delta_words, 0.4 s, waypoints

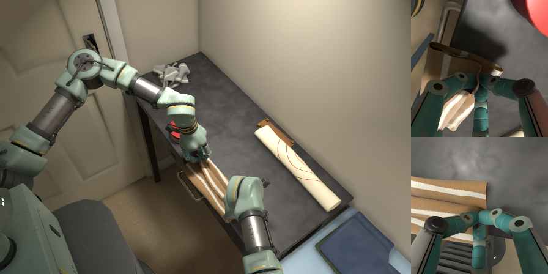R 109 862 379, 3 97 26, 15 25 -96, 0, tips 0 -8 145, 7 2 144, -8 4 145. L -2 863 568, 24 97 -6, 1 6 100, 0, tips 0 9 145, 7 -5 145, -5 -1 144. Base. Camera 1732, 1 80 60, 100 -2 0

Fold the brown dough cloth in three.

R right 2 up 5 tipaway 3 cw 11 tipleft 13 close 1t500513493i484492489m516491489 L right 1 up 5 away 1 tipnear 13 ccw 11 tipleft 1t500489493i484510489m515506490 B500500500
